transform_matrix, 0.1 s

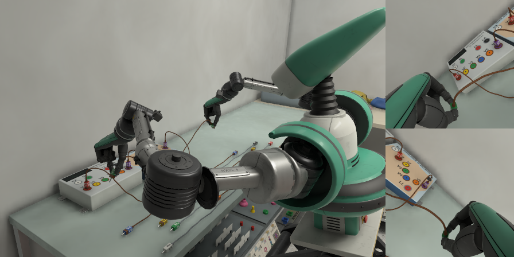R 568 -265 976, 0 -9 -100, 100 0 0, 1, tips 15 35 124, 16 58 126, 7 45 62, -10 43 56, -22 42 51. L 568 293 978, 1 8 -100, -100 -1 -1, 1, tips 15 -35 124, 16 -58 126, 6 -45 63, -10 -43 56, -22 -41 51. Base. Camera -109 858 1419, 54 -77 -34, -82 -58 2
right matrix: 0.001 1.000 0.002 0.568 0.996 -0.001 -0.089 -0.265 -0.089 0.002 -0.996 0.976; gripper: 0.001; thumb: 0.015 0.035 0.124; index: 0.016 0.058 0.126; middle: 0.007 0.045 0.062; ring: -0.010 0.043 0.056; little: -0.022 0.042 0.051
left matrix: 0.015 -1.000 0.009 0.568 -0.996 -0.014 0.084 0.293 -0.084 -0.011 -0.996 0.978; gripper: 0.001; thumb: 0.015 -0.035 0.124; index: 0.016 -0.058 0.126; middle: 0.006 -0.045 0.063; ring: -0.010 -0.043 0.056; little: -0.022 -0.041 0.051
base: 0.000 0.000 0.000

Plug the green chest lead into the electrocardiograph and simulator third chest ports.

right matrix: 0.001 1.000 -0.001 0.570 0.996 -0.001 -0.087 -0.266 -0.087 -0.001 -0.996 0.973; gripper: 0.000; thumb: 0.017 0.047 0.120; index: 0.018 0.047 0.122; little: -0.022 0.042 0.050
left matrix: 0.014 -1.000 0.006 0.570 -0.996 -0.014 0.086 0.291 -0.086 -0.008 -0.996 0.977; gripper: 0.000; thumb: 0.016 -0.047 0.120; index: 0.018 -0.046 0.121; little: -0.021 -0.041 0.051
base: -0.001 0.000 0.000
